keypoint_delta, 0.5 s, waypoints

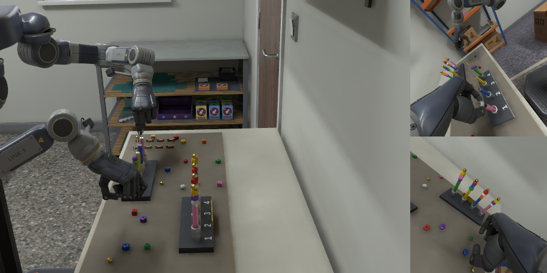R -209 572 952, 0 100 0, 100 0 1, 14, tips 17 26 106, 17 68 108, 7 44 74, -10 40 66, -21 39 59. L -222 549 1358, -1 100 0, -9 0 100, 3, tips 15 -34 125, 16 -61 126, 6 -44 68, -10 -42 60, -21 -40 54. Base. Camera 1462, -1 39 92, 100 3 0

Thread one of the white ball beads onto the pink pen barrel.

Rt500500500m500500500r500500500l500500500 L500514499501501495500501504t500495499i501505499m500500500r500500499l500500500 B500500500
